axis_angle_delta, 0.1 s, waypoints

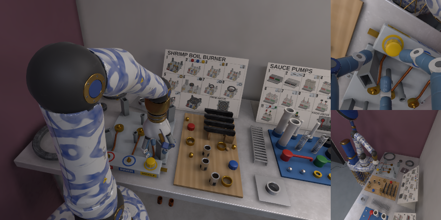R 332 -75 123, 1 0 -100, 4 100 0, 45, tips 0 -31 147, 27 15 147, -27 15 147. Base. Camera -159 -168 701, 77 11 -62, 18 -98 6

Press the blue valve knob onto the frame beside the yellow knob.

position: 3.0 -10.6 2.0; rotation: 0.11 0.98 -0.17 0.5; gripper: 4.5; thumb: 0.0 0.1 0.0; index: 0.0 -0.1 -0.1; middle: -0.2 0.1 0.0
base: 0.0 0.0 0.0
